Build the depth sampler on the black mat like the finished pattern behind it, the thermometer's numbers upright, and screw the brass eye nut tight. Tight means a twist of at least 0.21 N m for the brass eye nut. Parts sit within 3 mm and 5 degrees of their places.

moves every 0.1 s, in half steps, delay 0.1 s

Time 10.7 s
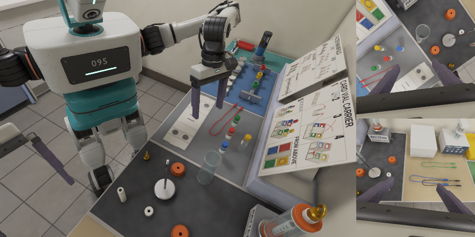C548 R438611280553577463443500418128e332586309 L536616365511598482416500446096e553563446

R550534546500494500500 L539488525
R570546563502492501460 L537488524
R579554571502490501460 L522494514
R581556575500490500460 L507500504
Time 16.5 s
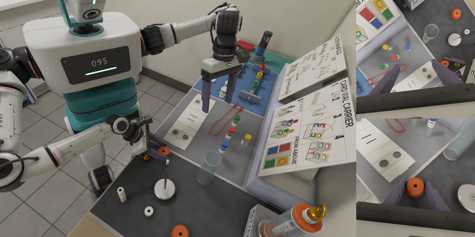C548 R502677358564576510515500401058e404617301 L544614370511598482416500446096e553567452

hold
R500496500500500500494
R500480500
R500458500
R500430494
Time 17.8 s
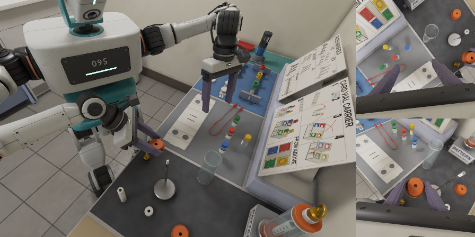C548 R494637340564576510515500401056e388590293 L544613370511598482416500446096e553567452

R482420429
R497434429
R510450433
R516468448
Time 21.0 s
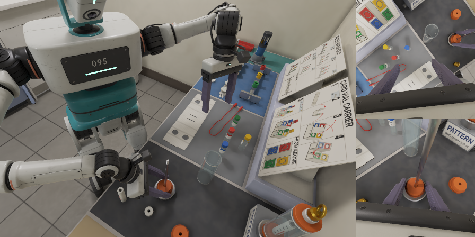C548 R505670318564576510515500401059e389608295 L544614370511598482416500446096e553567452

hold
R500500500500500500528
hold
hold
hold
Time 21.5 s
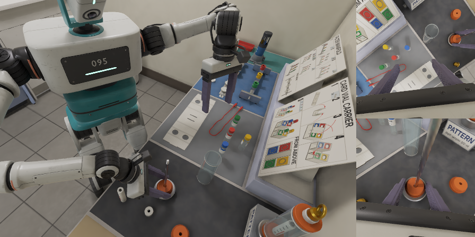C548 R505670318564576510515500401071e389609295 L544614370511598482416500446096e553567452

hold
hold
R497498500
R487492497
R472482489500500500470
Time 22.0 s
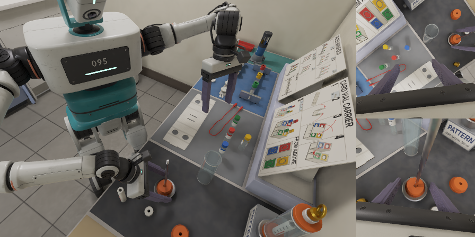C548 R505670318564576510515500401087e389609295 L544614370511598482416500446096e553567452

R448468481
R426456476
R413450473500502500500
R410448470500508503500e405462503
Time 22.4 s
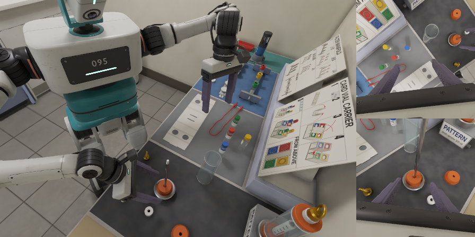C548 R494664315564576510515500401076e377605294 L544614370511598482416500446096e553567452

R412452474500522503500e410464510
R419458481502534501500e423474516
R439470488502534501500
R462480491500526500500
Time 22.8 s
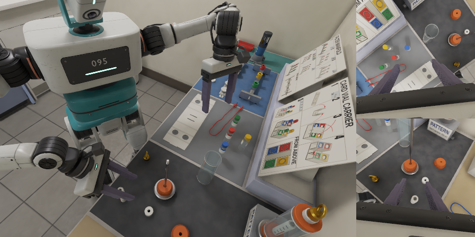C548 R475653309564577500500500400057e357598296 L544614370511598482416500446096e553567452

R483492496500514500500
hold
R500500500
hold
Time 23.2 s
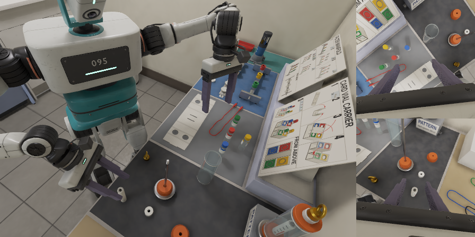C548 R469651308564576492487500401057e353597298 L544614370511598482416500446096e553567452

R500502500500500500485
R500512500
R500526500
R500544500
R500556500
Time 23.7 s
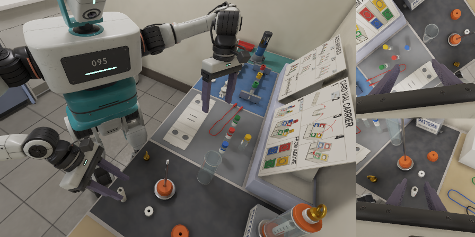C548 R469653308564577492487500401042e353598298 L544614370511598482416500446096e553567452

R500556500
R500550500
R500536500
R500520497e503502500
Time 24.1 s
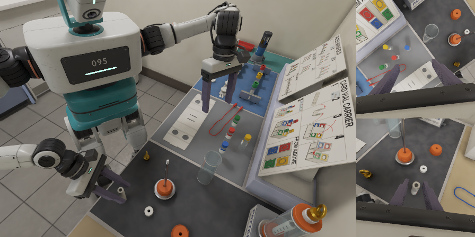C548 R470665308564577492487500401042e353604298 L544614370511598482416500446096e553567452

R500508500
R500502500
hold
hold
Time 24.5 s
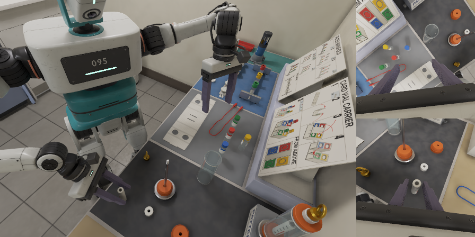C548 R470668308564576492487500401042e354605298 L544614370511598482416500446096e553567452

R500500500500500500471
hold
hold
hold
hold
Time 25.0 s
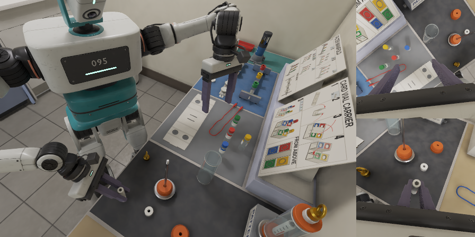C548 R470668308564576492487500401019e354605298 L544614370511598482416500446096e553567452

hold
R500490500
R500472500500500500490
R503446500
R507418501
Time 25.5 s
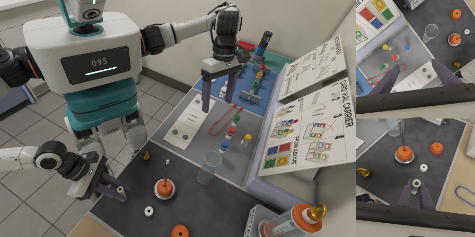C548 R470665308564576492487500401019e353604298 L544614370511598482416500446096e553567452

R519400503
R533398507e543448484
R547400509
R553402509
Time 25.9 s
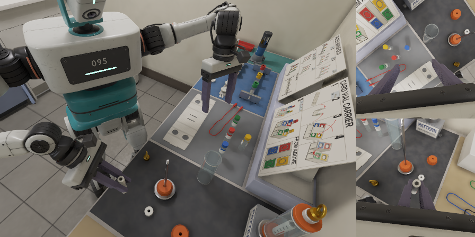C548 R475642309564577492487500401019e361592295 L544614370511598482416500446096e553567452

R555404510
R555404510
R557406510
R559410511
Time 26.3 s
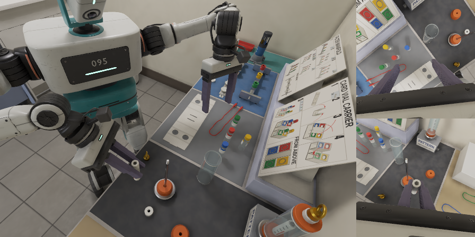C548 R487621311564577492487500401019e376582293 L544614370511598482416500446096e553567452

R561426518e573450510
R567448526
R563470525
R547486519
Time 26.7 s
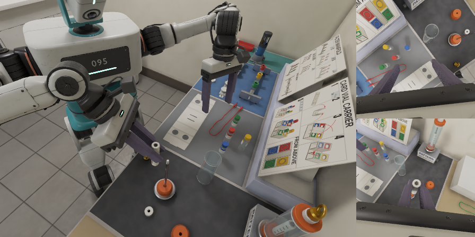C548 R501607316563577492487500401019e392573296 L544614370511598482416500446096e553567452

R526494509
R510498503
hold
hold
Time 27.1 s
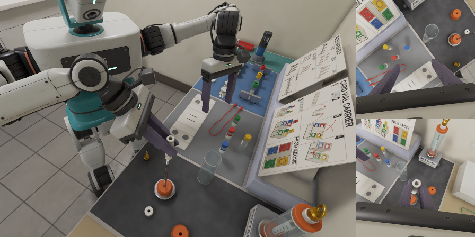C548 R506605317564577492487500401019e395573296 L544614370511598482416500446096e553567452

hold
R500512500
R500524500
R500524500
R500520500
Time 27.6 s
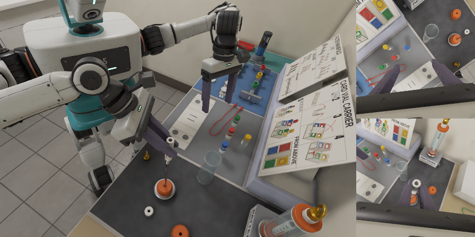C548 R506608318564577492487500401019e395574296 L544614370511598482416500446096e553567452

R500530500
R498548499
R500572500
R500588500
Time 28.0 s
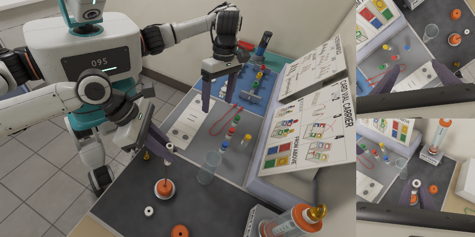C548 R506617317564576492487500401019e394580295 L544614370511598482416500446096e553567452

R500598500
R500600500e495546496
R500600500e498544499 Le500500500
R500596500
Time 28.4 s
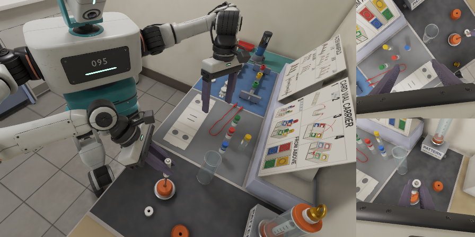C548 R506639317564576492487500401019e394591294 L544614370511598482416500446096e553567452

R500580500
R500560500
R500536500
R500518500
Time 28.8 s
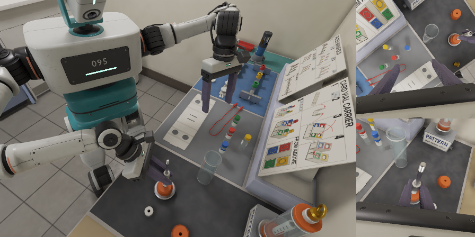C548 R506654317564576492487500401019e394598294 L544614370511598482416500446096e553567452

R500506500
hold
hold
R500500500500500500527
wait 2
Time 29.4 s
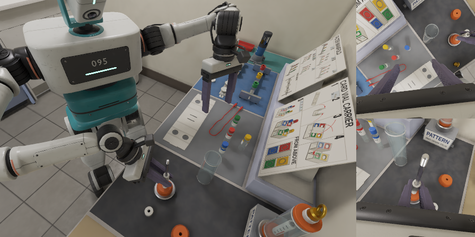C548 R506656317564576492487500401019e394600294 L544614370511598482416500446096e553567452

hold
hold
hold
R497498500 L503500503
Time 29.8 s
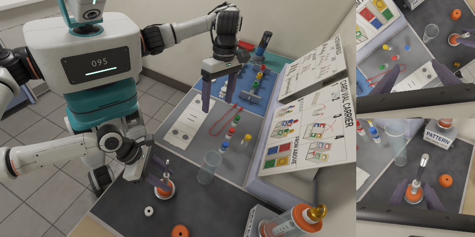C548 R506656317564576492487500401046e394600294 L544614370511598482416500446096e553567452

R486494504 L516500512500498500500
R471486509500502500500 L530500520
R453474521 L536498526
R447464534499504502500e475478495 L534498524
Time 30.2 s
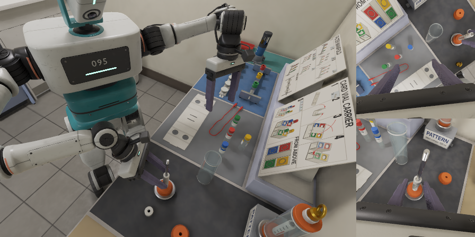C548 R502654319564576491487500401046e391599294 L548614373511598482416500446096e553569455

R470458556499506502500e511474499 L522500514
R501454575500506500540e550474506
R537456577502504501540
R562462566500504503540
